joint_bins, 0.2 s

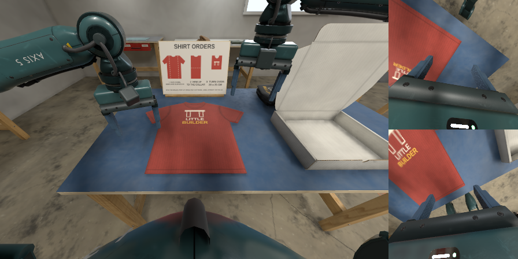R joints 129 35 -108 91 -59 95 -109, 454 -163 258, 0 0 -100, -32 -95 0, 93. L joints 104 43 -82 114 -73 102 -88, 386 154 189, 0 0 -100, -32 95 0, 93. Torso joints 292. Base. Head 0 42. Camera 113 0 427, 74 0 -67, 0 -100 0

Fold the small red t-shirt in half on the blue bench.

133 132 121 144 130 119 161 204 127 129 125 130 127 125 154 204 128 128 128 128 128 128
